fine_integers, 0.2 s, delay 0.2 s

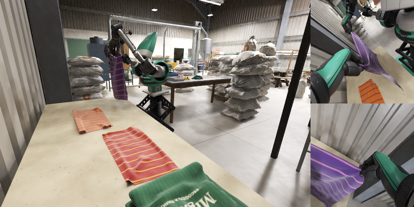R 419 -182 1286, 33 16 -93, 94 2 34, 0, tips 12 46 123, 22 48 125, 2 47 126, -12 47 122, -28 49 109. L 423 175 1281, -1 -14 -99, 9 99 -14, 0, tips 10 -48 122, 21 -50 126, 4 -54 127, -12 -47 122, -27 -49 110. Base. Camera 773 1426 1268, -47 -83 -29, -87 49 1
41923,-18230,128559,20378,21472,5292,0,1201,4600,12293,2156,4835,12504,224,4709,12550,-1212,4717,12187,-2754,4876,10917,42306,17477,128075,-1376,-31226,2213,0,1030,-4753,12230,2136,-4993,12550,360,-5414,12683,-1242,-4661,12198,-2724,-4908,10952,0,0,0

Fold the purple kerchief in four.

41933,-18295,128567,20388,21471,5305,0,2005,7998,10269,1828,2675,11409,520,3568,11881,-1211,4796,12171,-2726,4890,10912,42316,17509,128129,-1384,-31225,2188,14,2062,-8048,10284,1823,-2903,11417,490,-4029,11940,-1242,-4655,12198,-2717,-4904,10953,-932,1707,2
